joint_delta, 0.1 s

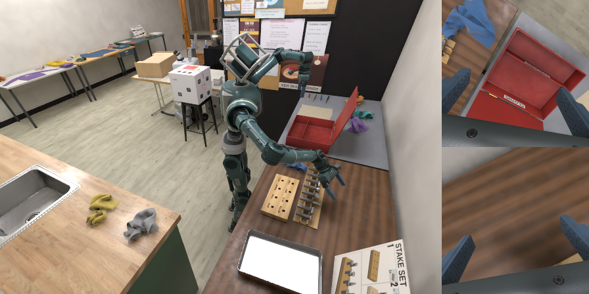R joints 82 63 -107 98 31 -62 -83, 553 -439 130, 58 -42 -70, -59 -81 0, 110. L joints 125 32 -95 99 121 -98 68, 402 107 428, 0 0 -100, 0 100 0, 110. Torso joints 504. Base. Camera 121 -1238 1005, -16 78 -61, 99 14 -7

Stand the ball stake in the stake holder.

R500479513460607438681500 L501500500498501499499500 T499
